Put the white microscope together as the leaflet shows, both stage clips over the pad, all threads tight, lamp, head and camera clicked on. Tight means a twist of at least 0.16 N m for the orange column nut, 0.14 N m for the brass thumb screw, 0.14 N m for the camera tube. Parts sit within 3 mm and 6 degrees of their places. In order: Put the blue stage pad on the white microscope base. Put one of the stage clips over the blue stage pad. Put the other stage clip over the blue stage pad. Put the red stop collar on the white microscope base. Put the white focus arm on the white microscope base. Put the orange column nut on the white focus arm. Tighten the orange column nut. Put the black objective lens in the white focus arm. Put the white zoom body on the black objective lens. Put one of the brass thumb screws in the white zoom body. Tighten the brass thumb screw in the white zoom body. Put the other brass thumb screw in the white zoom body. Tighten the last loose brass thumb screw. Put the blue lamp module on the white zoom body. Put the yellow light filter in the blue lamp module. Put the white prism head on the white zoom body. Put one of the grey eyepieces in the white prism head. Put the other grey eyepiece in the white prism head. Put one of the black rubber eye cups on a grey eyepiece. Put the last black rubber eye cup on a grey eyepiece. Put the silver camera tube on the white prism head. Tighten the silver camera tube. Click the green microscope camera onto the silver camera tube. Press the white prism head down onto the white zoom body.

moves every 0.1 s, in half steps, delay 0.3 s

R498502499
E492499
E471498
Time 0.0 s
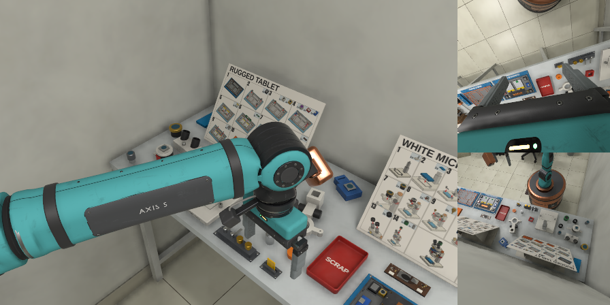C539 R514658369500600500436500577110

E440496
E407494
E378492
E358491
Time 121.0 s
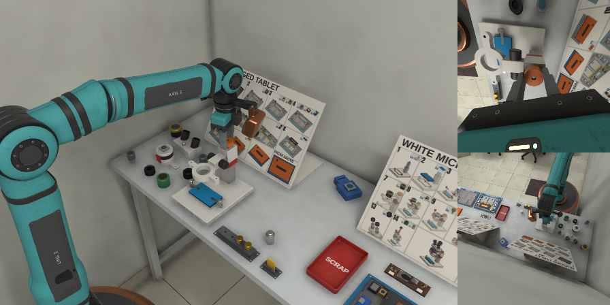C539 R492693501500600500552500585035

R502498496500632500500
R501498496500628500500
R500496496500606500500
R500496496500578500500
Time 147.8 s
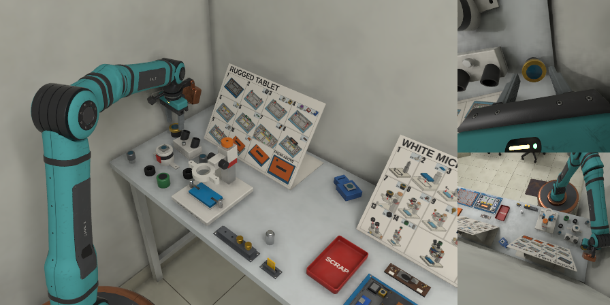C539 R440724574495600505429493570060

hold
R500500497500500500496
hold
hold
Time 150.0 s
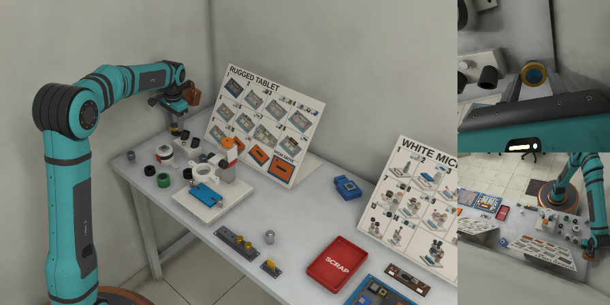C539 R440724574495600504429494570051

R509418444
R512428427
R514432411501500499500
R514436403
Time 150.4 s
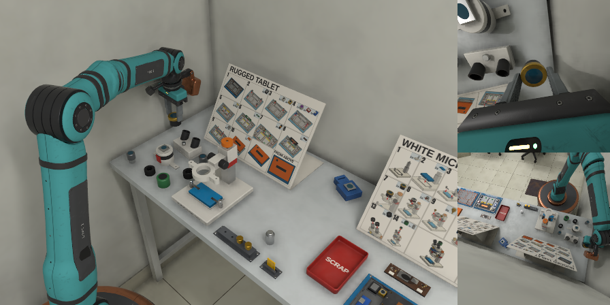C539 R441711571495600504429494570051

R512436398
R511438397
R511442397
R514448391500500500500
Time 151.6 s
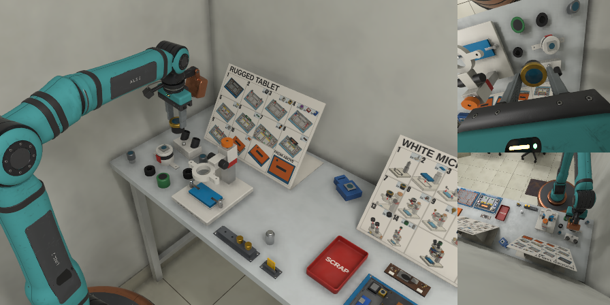C539 R453687519495600506429493570051

R557496396
R556496397
R553498403
R547500411
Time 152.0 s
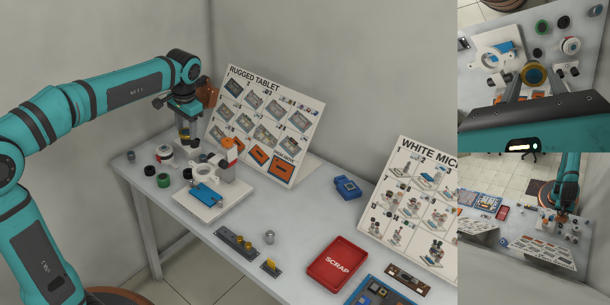C539 R461686504495600506429493570051

R539508425
R533516439
R522528459
R512538475
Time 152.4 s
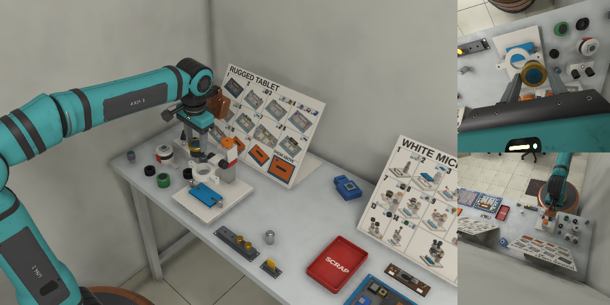C539 R471686487495600506429493570051

R504538487
R501528496
R500516497
R500508497
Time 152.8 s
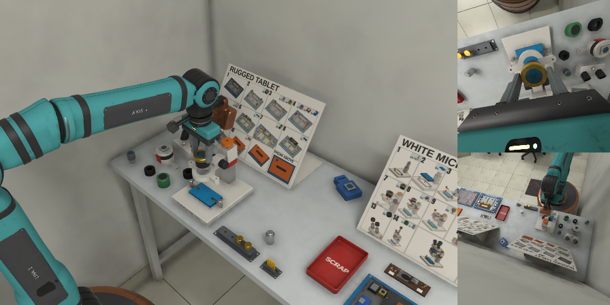C539 R473691482496600505429493570051

hold
R500500497
hold
hold
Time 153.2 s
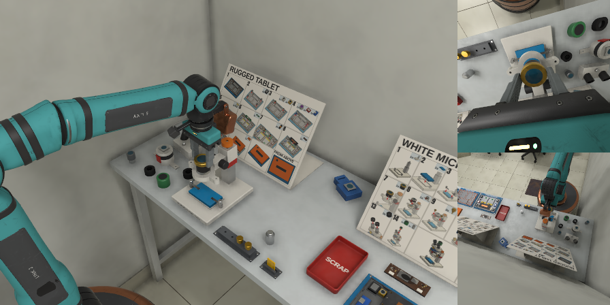C539 R473694482496600505429493570051

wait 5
R500502497
R499504496
R499506496
R499504496
R499502496
hold
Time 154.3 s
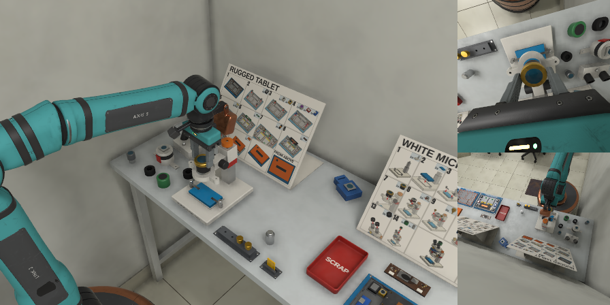C539 R473694482496600505429493570051

hold
hold
hold
hold
hold
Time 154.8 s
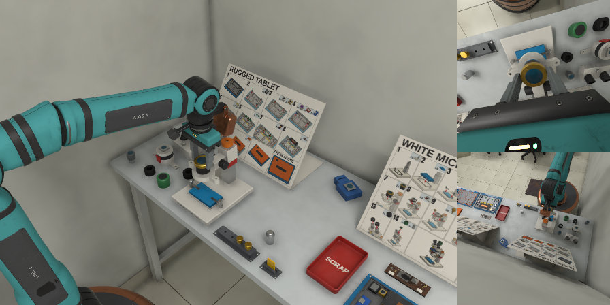C539 R473695482496600505429493570051

R500500497
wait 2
R500500497
R500502497
R500504497
R500506497
R500506497
hold
R500502497
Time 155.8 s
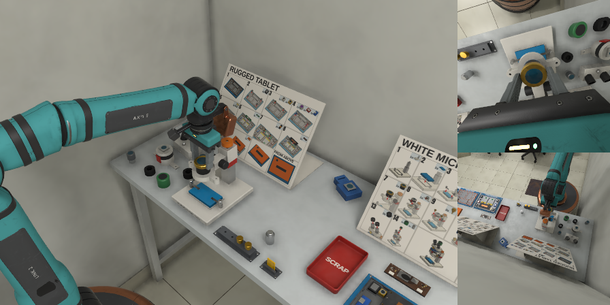C539 R473696482496600505429493570051

hold
hold
hold
R500504497
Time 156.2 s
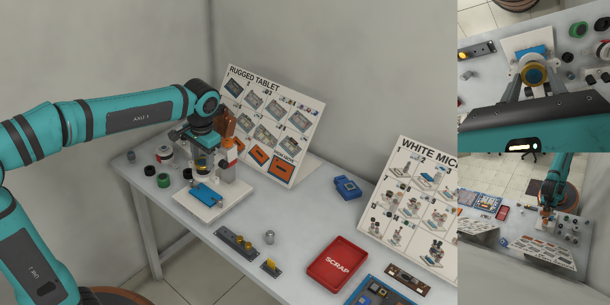C539 R473697482496600505429493570051

R500510497
R499514496
R499516496
R499516496
R500516497
R500516497
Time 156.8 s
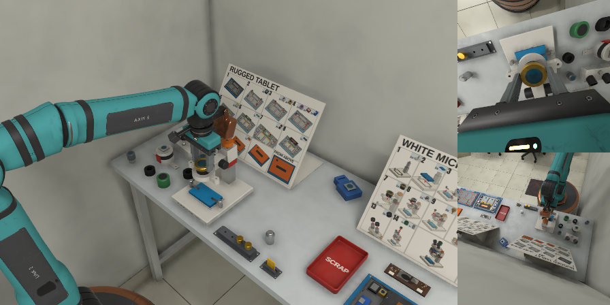C539 R473699482496600505429493570051

R500516497
hold
hold
hold
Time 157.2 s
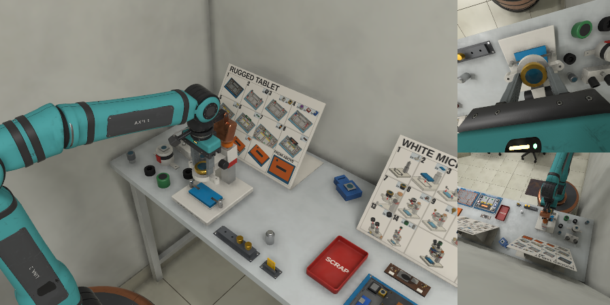C539 R473701482496600505429493570051

hold
hold
R500500497501500501515
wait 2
R500500497500500500500
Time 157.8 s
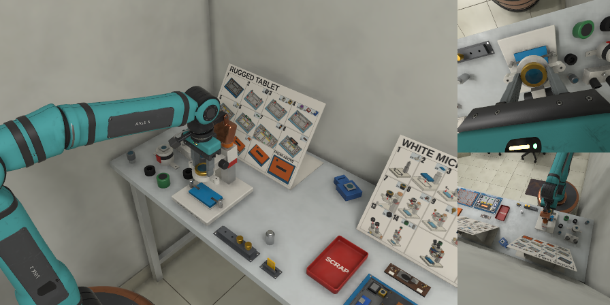C539 R473702482496600505429494570051

hold
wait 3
R500484497
R500466497500500500512
R496448501
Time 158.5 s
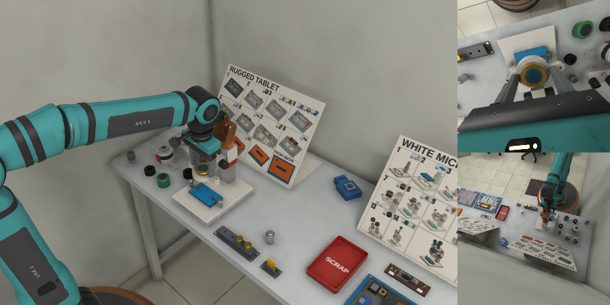C539 R473702482496600505429493570066

R489440508
R476452527499500499500
R461472543
R447490566497500497500
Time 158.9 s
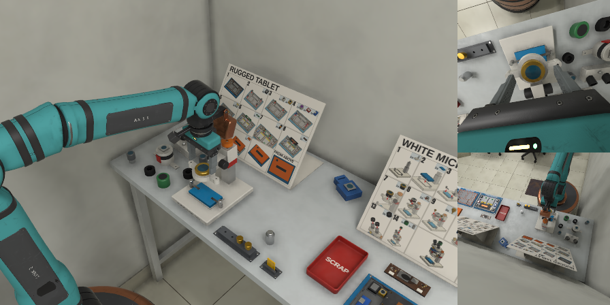C539 R473697482496600505429493570078

R436500580497500497500
R427502591497500497500
R424504597497500497500
R418504600497500497500
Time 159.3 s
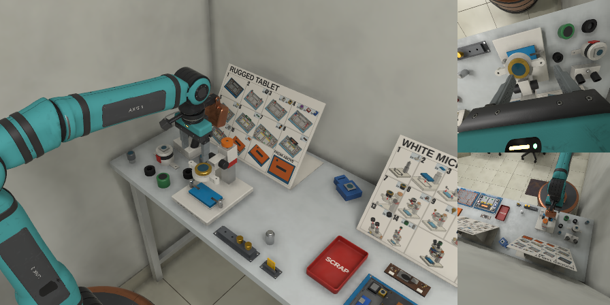C539 R465692492497600503429496570078

R418508600497500497500
R421518597
R427532594
R435548591500500500500
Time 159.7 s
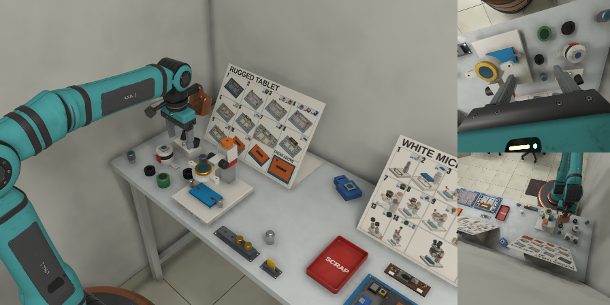C539 R454693507499600501429499570078

R442558584
R451562573
R458562557
R470564541
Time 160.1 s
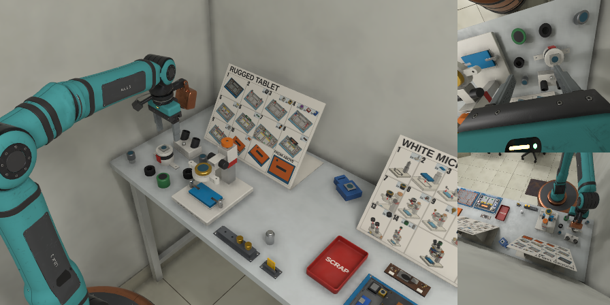C539 R441699524501600500428501570078

R480570528
R490578515
R496584507
R499580501
